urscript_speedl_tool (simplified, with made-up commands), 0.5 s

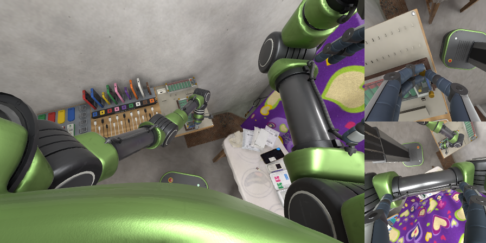R 243 192 138, 0 100 0, 17 0 99, 126, tips 0 -75 146, 12 74 147, -12 74 147. L 94 912 387, 0 100 -1, -14 -1 -99, 0, tips 0 8 145, 12 -10 147, -12 -9 147. Base. Head 10 66. Camera 1814, 0 91 41, 100 0 0

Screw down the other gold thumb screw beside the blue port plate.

right: speedl(in_tool([-0.001, 0.000, 0.000, 0.00, 0.00, 0.00]), a=5)
right: rq_move(0)
right: set_thumb([0.000, 0.000, 0.000])
right: set_index([0.000, 0.000, 0.000])
right: set_middle([0.000, 0.000, 0.000])
left: speedl(in_tool([-0.009, -0.005, 0.000, 0.00, -0.02, 1.82]), a=5)
left: rq_move(255)
left: set_thumb([0.000, 0.000, 0.000])
left: set_index([0.000, 0.000, 0.000])
left: set_middle([0.000, 0.000, 0.000])
set_base([0.000, 0.000, 0.000])
set_head([0.00, 0.00])
